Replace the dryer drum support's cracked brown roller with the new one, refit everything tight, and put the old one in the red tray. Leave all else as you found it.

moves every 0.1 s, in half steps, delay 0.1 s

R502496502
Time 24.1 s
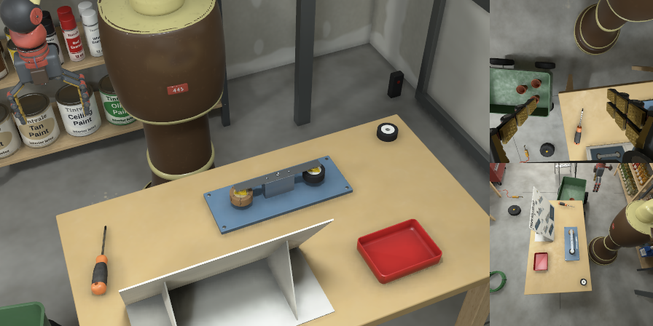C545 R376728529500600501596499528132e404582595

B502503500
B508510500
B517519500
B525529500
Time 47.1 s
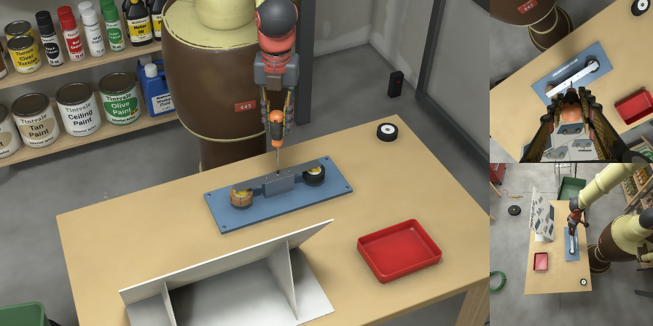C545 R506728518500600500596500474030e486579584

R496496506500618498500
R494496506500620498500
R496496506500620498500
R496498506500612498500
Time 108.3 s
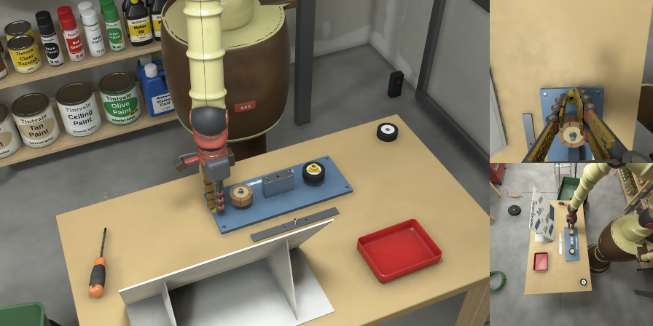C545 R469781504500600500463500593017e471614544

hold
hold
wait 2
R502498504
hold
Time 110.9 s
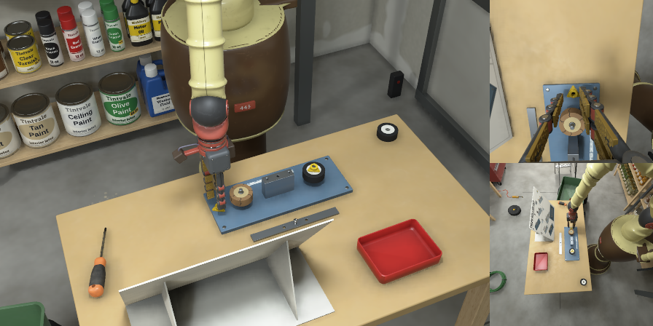C545 R470772505500600500463500593033e471607549

R553466520
R561484524
R553494524
R535496517
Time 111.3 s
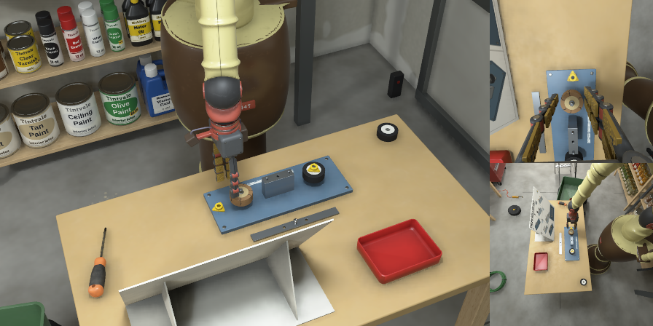C545 R479765508499600500463500593058e477601555

R516496510
R504498504500500498500
hold
hold
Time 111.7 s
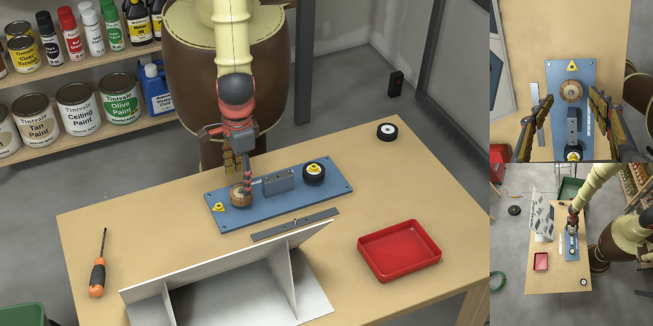C545 R484765510499600500463500593073e480600556

hold
R500504502
R500514502
R498528502
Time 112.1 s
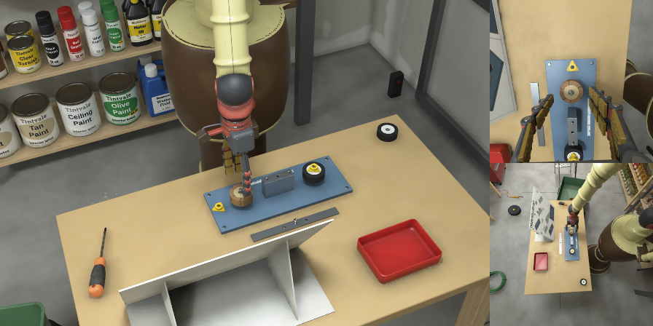C545 R484765510500600500463500593073e480601555

R498538500
R498538500
R500530502
R500516504
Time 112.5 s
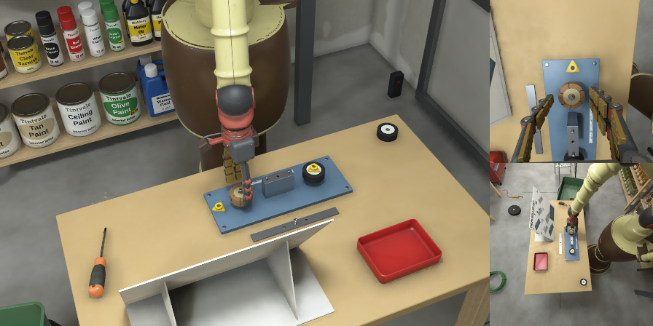C545 R484772510500600501463499593073e480606551

R500508504
hold
hold
hold
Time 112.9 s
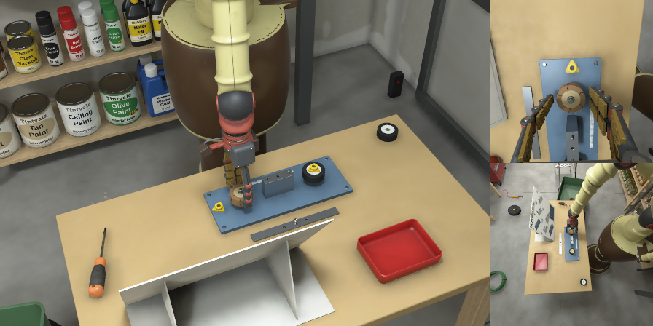C545 R484775510500600500463500593073e480608549

R498496500500500500479
hold
hold
hold
hold
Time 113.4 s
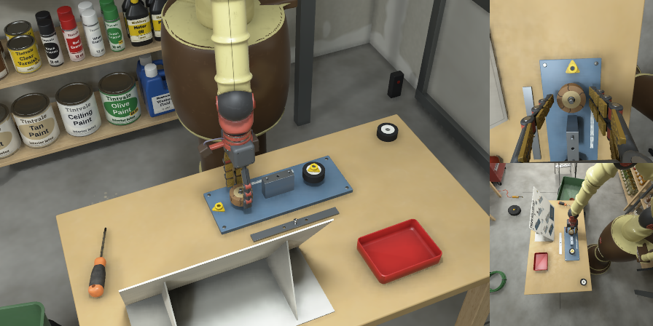C545 R484775510500600500463500593073e480608549

R500498502
hold
hold
hold
